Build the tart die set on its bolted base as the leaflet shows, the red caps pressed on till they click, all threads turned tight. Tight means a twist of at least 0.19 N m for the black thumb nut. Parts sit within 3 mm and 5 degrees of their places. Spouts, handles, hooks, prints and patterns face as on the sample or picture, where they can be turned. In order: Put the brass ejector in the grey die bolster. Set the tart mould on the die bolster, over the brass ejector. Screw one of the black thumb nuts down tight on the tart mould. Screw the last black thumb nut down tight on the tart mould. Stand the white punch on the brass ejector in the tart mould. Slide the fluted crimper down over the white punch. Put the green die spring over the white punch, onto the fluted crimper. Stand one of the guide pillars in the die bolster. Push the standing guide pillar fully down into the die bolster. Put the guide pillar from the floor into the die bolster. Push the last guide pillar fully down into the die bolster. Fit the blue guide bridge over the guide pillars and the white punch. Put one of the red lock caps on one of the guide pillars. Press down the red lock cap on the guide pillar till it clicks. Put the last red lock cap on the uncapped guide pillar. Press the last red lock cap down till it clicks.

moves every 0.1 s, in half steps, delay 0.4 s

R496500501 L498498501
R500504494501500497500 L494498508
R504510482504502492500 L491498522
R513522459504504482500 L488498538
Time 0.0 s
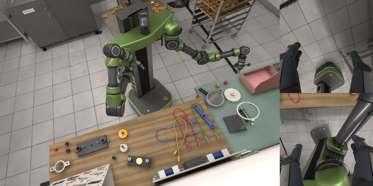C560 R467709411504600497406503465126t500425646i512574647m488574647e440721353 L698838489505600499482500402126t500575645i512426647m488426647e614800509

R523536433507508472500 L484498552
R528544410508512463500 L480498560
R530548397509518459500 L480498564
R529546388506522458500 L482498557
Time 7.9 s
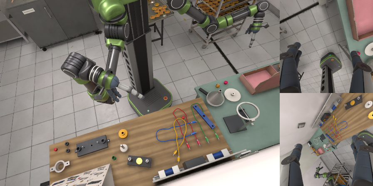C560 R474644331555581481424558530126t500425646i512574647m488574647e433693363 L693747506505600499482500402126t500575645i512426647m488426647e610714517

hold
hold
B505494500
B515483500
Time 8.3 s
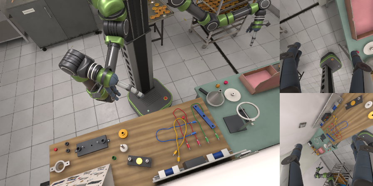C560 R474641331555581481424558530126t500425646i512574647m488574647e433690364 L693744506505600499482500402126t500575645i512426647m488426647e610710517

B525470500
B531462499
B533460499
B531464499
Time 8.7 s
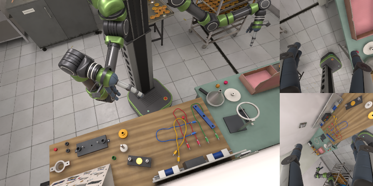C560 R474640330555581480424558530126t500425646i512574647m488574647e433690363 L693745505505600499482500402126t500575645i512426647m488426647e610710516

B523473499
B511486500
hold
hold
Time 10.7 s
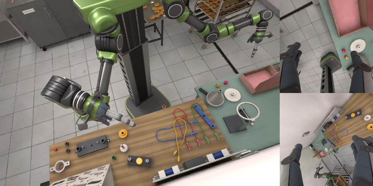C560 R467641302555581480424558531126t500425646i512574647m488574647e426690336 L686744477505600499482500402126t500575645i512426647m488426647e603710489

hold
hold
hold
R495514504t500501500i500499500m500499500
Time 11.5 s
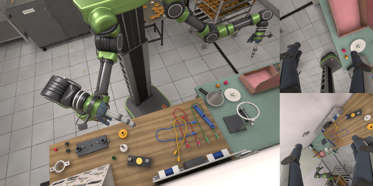C560 R467641303555581480425558530126t500425646i512574647m488574647e426690335 L686744478505600499482500402126t500575645i512426647m488426647e603710489

R494634508505516515500t500511500i500489500m500489500
R496636508508518516500t500512500i500488500m500488500
R496636506508518516500t500512500i500488499m500488499
R494638502508518516500t500512496i500488495m500488495
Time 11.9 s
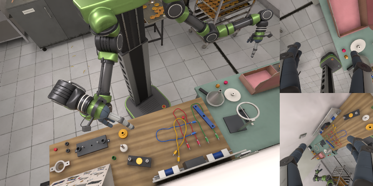C560 R466652303552583479424556533105t500438646i512560647m488560647e427698340 L686744478505600499482500402126t500575645i512426647m488426647e603710489

R496638499508518516500t500512490i500488489m500488489
R499638496510518516500t500513485i500488486m500488486
R499638496510520516500t500508498i500495500m500495500
R500638494510520516500t500501497i500499497m500499497
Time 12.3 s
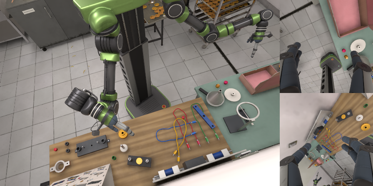C560 R465675304543588478423548543077t500452645i512546646m488546646e432714352 L686744478505600499482500402126t500575645i512426647m488426647e603710489

R501638491510520516500t500503499i500498499m500498499
R502636489510518516500t500514493i500489494m500489494
R502638487510518516500t500502496i500499497m500499497
R503638484512518515500t500506497i500496498m500496498
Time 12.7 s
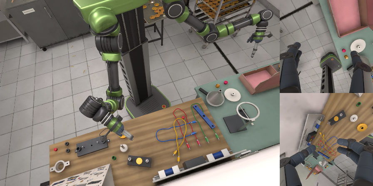C560 R465699303532592479425539554052t500465636i512535637m488535637e438726367 L686744478505600499482500402126t500575645i512426647m488426647e603710489

R504638482511518513500t500498498i500499498m500499498
R505636477511520513500t500496499i500502498m500502498
R507636477511520513500
R508636474511520513500
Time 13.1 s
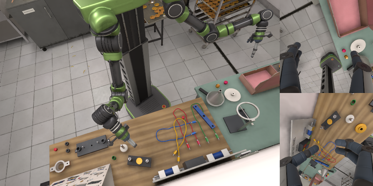C560 R466722301522596482428529563040t500472631i512529633m488529633e442734382 L686744478505600499482500402126t500575645i512426647m488426647e603710489

R507636472511518513500i500502500m500502500
R509634470510514509500
R510632467507512508500
R512624466
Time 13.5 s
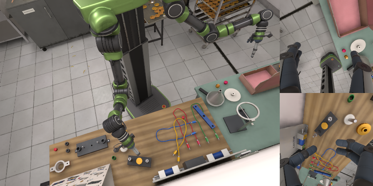C560 R467745297513598487434518573045t500468630i512530631m488530631e445737391 L686744478505600499482500402126t500575645i512426647m488426647e603710489

R510612467
R508586474
R506560481
R503532490
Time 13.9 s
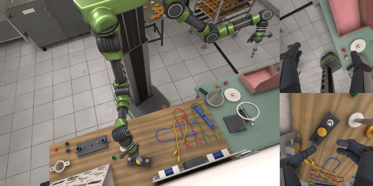C560 R469767292506599492439510579047t500468630i512531631m488531631e446738393 L686744478505600499482500402126t500575645i512426647m488426647e603710489

hold
hold
hold
hold
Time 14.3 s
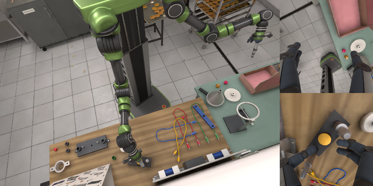C560 R470781287506600492440509580047t500468630i512531631m488531631e447738391 L686744478505600499482500402126t500575645i512426647m488426647e603710489

hold
hold
hold
hold
R494498502
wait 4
R497508497
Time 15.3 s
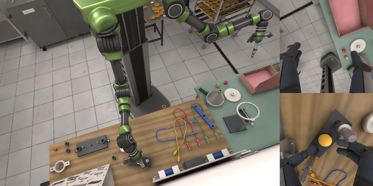C560 R470782287506600492440510580047t500468630i512531631m488531631e447737391 L686744478505600499482500402126t500575645i512426647m488426647e603710489

R497518492
R497526491502500499500
R497528492t500505500i500496500m500496500
R496526495i500495500m500495500
R497522499t500505500i500495500m500495500
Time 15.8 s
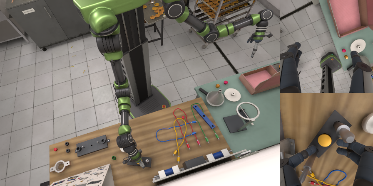C560 R470783287506600492440510580047t500468630i512531631m488531631e447738392 L686744478505600499482500402126t500575645i512426647m488426647e603710489

R498514501t500505500i500495500m500495500
Rt500505500i500495500m500495500
Rt500505500i500495500m500495500
Rt500505500i500495500m500495500
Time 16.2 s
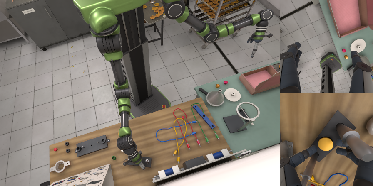C560 R470787286506600493440509580041t500471630i512529631m488529631e447737390 L686744478505600499482500402126t500575645i512426647m488426647e603710489

Rt500505500i500495500m500495500
Rt500501500i500499500m500499500
Rt500505497i500497498m500497498
Rt500509495i500494497m500494497
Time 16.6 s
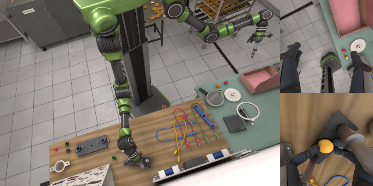C560 R470789286506600493440509580029t500477630i512523631m488523631e447737390 L686744478505600499482500402126t500575645i512426647m488426647e603710489

Rt500512493i500492496m500491496
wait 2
R498498501i500491496
R498492501
R498478501
R498462501
R497446503
R496430508
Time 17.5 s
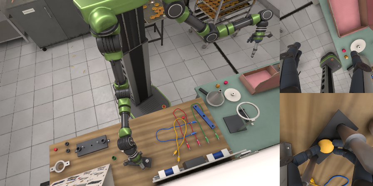C560 R470789286506600493440509580027t500477630i512522631m488523631e447737390 L686744478505600499482500402126t500575645i512426647m488426647e603710489

R490410520
R481392532
R463388545
R442394554500498500500
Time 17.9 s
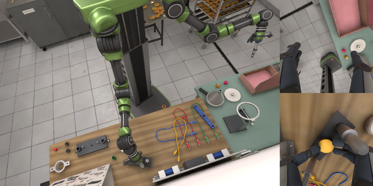C560 R470784286506600493440509580027t500478630i512522631m488523631e447737390 L686744478505600499482500402126t500575645i512426647m488426647e603710489

R418412558500496500500
R399432556502494499500
R383458553502494499500
R372478546502492499500
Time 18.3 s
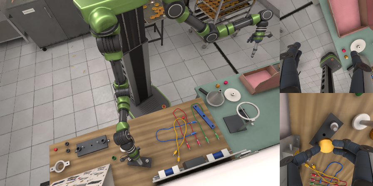C560 R468768290506600492440510580027t500478630i512522631m488523631e447738392 L686744478505600499482500402126t500575645i512426647m488426647e603710489

R368498541502492499500
R367512538502492499500
R368524533502492499500
R368532529501492502500
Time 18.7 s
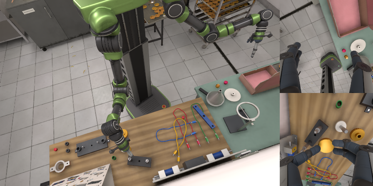C560 R453755299506600492438510578027t500478630i512522631m488523631e443739396 L686744478505600499482500402126t500575645i512426647m488426647e603710489

R369540524501492502500
R372546521501492502500
R374554520500492500500
R378560519500492500500
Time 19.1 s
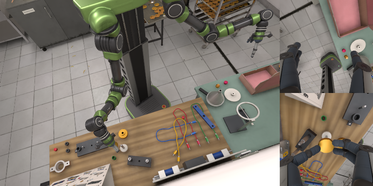C560 R432756306507600493435510575027t500478630i512522631m488523631e439739398 L686744478505600499482500402126t500575645i512426647m488426647e603710489

R379566517500492500500
R384570515
R396574511500494500500
R410574510
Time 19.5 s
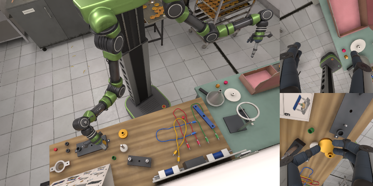C560 R410764310507600494431509572027t500478630i512522631m488523631e433738397 L686744478505600499482500402126t500575645i512426647m488426647e603710489

R437562507501496502500
R461546505
R482526502
hold
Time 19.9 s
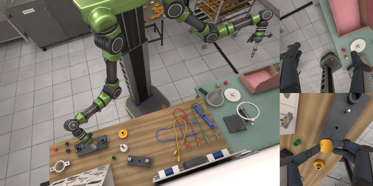C560 R391775312508600494428509569027t500478630i512522631m488523631e427737395 L686744478505600499482500402126t500575645i512426647m488426647e603710489

hold
hold
hold
hold
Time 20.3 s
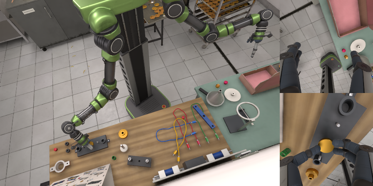C560 R382785313507600495427509568027t500478630i512522631m488523631e423735393 L686744478505600499482500402126t500575645i512426647m488426647e603710489

hold
R498500501503500501500
R496504501506500504500
R494506502506500504500
R496510501506500504500
R496512501
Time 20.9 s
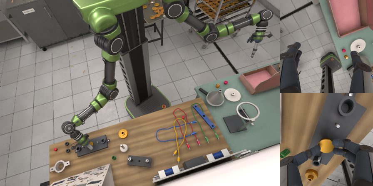C560 R382785313507600495427508568027t500478630i512522631m488523631e423735393 L686744478505600499482500402126t500575645i512426647m488426647e603710489

R498514501
R496514501
R498514501
R498514501
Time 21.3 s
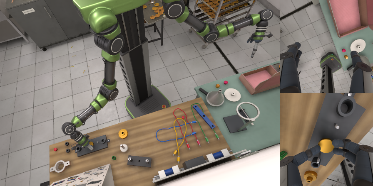C560 R382786313504600498427504568027t500478630i512522631m488523631e423735392 L686744478505600499482500402126t500575645i512426647m488426647e603710489

R498512501
R499512503
R499508503
hold
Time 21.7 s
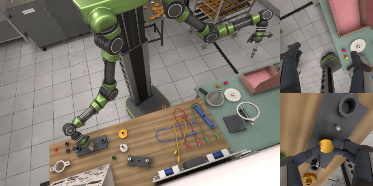C560 R382789313504600499427504568027t500478630i512522631m488523631e422735391 L686744478505600499482500402126t500575645i512426647m488426647e603710489

hold
hold
Rt500509496i500493497m500492496
Rt500503499i500497499m500497499
